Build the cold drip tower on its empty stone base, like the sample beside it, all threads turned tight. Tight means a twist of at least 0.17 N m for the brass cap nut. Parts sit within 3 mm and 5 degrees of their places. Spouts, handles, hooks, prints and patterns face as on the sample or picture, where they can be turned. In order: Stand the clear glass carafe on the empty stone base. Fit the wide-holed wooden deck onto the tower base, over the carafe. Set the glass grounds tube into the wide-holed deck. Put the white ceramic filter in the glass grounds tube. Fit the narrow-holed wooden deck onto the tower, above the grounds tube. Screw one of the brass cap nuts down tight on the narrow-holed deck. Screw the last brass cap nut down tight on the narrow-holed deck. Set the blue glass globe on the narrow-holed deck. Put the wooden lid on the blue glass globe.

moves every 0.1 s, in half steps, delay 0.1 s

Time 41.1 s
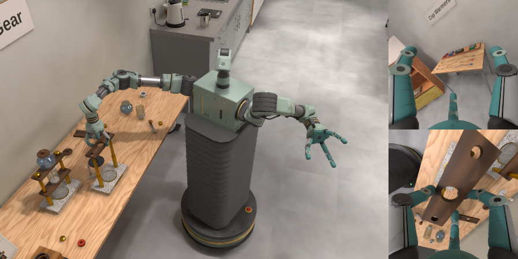C541 R370799575500600499406500534064t500453647i529522645m471522645e399744640 L628734486513507401401500487142t500582647i571459647m429459647e566695518

R503504503
R503510503
R504518501
R503530503
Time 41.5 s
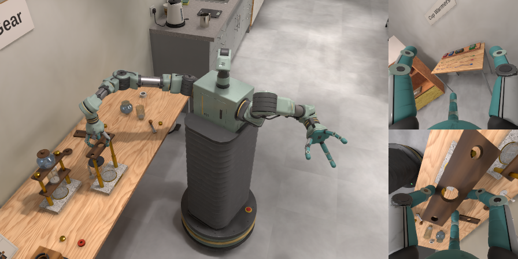C541 R371801575501600500406501534064t500453647i529522645m471522645e398745640 L627734486513507401401500487142t500582647i571459647m429459647e566695518

R502540501
R501552502
R502560501
R503566503
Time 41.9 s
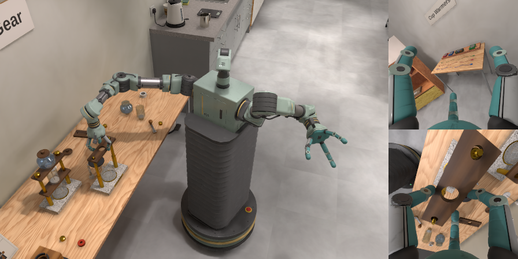C541 R371810575501600500406501534064t500453647i529522645m471522645e398750641 L627734486513507401401500487142t500582647i571459647m429459647e566695518

R504566501
R501566502
R502566501
R501566502
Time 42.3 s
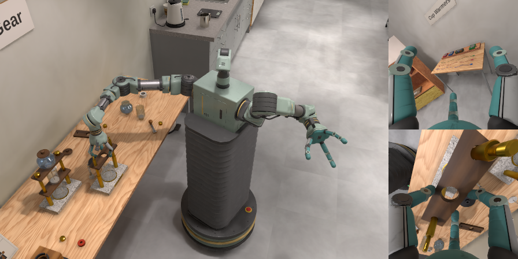C541 R371822575501600500406501534064t500453647i529522645m471522645e397756641 L627734486513507401401500487142t500582647i571459647m429459647e566695518

R504564501
R501554502
R502544501
R501532502
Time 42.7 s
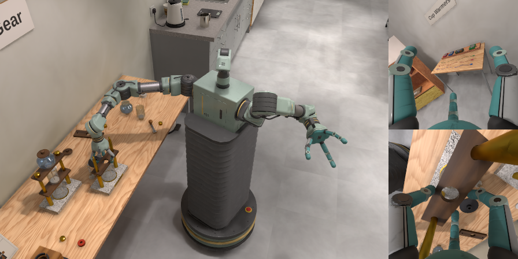C541 R371833575501600500406501534064t500453647i529522645m471522645e397762640 L627734486513507401401500487142t500582647i571459647m429459647e566695518

R504522501
R503512503
R502504501
hold
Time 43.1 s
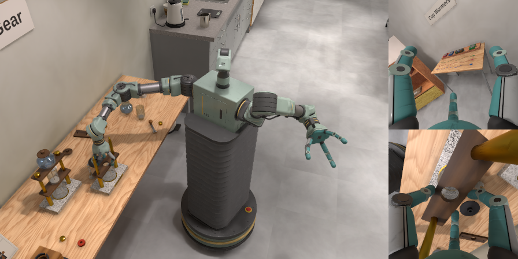C541 R371837575501600500406501534064t500453647i529522645m471522645e397764640 L627734486513507401401500487142t500582647i571459647m429459647e566695518

R501498502
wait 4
R501498502
hold
hold
R501500502t500508499i496495499m503495499
Rt500500501i499500500m500500501
Rt500499500i501501500m499501500
Rt500498500i503501500m497501500
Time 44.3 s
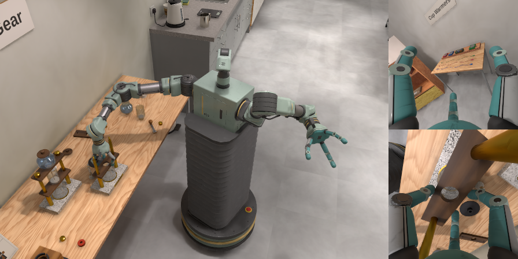C541 R371837576501600500406501534066t500451647i529523645m471523646e397764640 L628734486513507401401500487142t500582647i571459647m429459647e566695518

Rt500497500i504501500m496501500
Rt500493500i512505501m487505501
Rt500491500i514504501m486505501
Rt500496500m488503501
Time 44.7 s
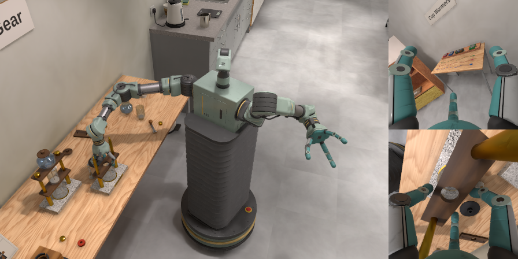C541 R371837576501600500406501534085t500445647i540527646m460527647e397764640 L627734486513507401401500487142t500582647i571459647m429459647e566695518

Rt500501499i507501500m494500500
Ri503500500
Rt500502500m498500500
Rm499500500
Ri501500500
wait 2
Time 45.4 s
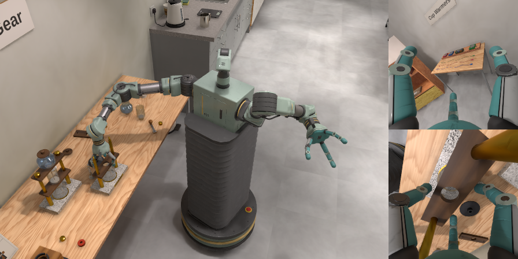C541 R371837576501600500406501534092t500446647i546527646m454527647e397764640 L627734486513507401401500487142t500582647i571459647m429459647e566695518

R503490503
R503482503
R503466503
R502448501
R500416500
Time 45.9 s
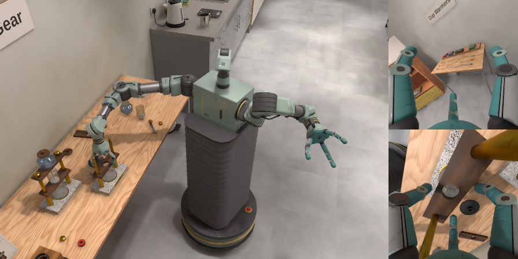C541 R371833576501600500406501534092t500446647i546527646m454527647e397762640 L627734486513507401401500487142t500582647i571459647m429459647e566695518

R502390501
R502370501
R503364503t500504500i496498500m503498500
R501362504502498501500i495497500m504497500
